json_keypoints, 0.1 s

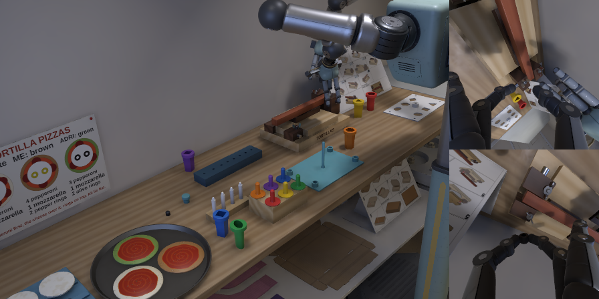R 572 -62 227, 19 12 -97, -55 83 -1, 11, tips 0 -15 144, 23 87 141, 0 13 146, -23 89 140. L 452 49 234, 47 -38 -80, 74 -33 59, 28, tips 0 24 145, 23 -103 129, 0 -22 147, -23 -102 129. Base. Camera -710 1542 949, 69 -56 -47, -66 -75 -8
{"right": {"points": [548.7, -76.0, 344.4, 580.1, -74.7, 227.6, 563.2, -49.2, 227.4], "thumb": [0.0, -15.0, 144.1], "index": [23.0, 86.8, 141.5], "middle": [0.0, 13.2, 146.2], "ring": [-23.0, 88.7, 140.2]}, "left": {"points": [395.9, 94.6, 329.8, 470.0, 40.7, 248.6, 434.5, 56.4, 220.1], "thumb": [0.0, 23.9, 145.2], "index": [23.0, -102.7, 129.2], "middle": [0.0, -21.9, 146.9], "ring": [-23.0, -101.9, 129.5]}, "base": [0.0, 0.0, 0.000]}

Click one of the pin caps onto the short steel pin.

{"right": {"points": [580.8, -57.2, 326.1, 601.4, -61.8, 207.6, 594.7, -42.9, 207.3], "thumb": [0.0, -6.8, 141.0], "index": [23.0, 88.9, 140.1], "middle": [0.0, -3.2, 139.0], "ring": [-23.0, 88.9, 140.4]}, "left": {"points": [388.8, 62.6, 323.7, 466.6, 28.1, 235.6, 426.0, 34.2, 210.5], "thumb": [0.0, 24.1, 145.2], "index": [23.0, -102.6, 129.2], "middle": [0.0, -21.4, 146.9], "ring": [-23.0, -102.1, 129.1]}, "base": [-0.1, 0.0, 0.000]}
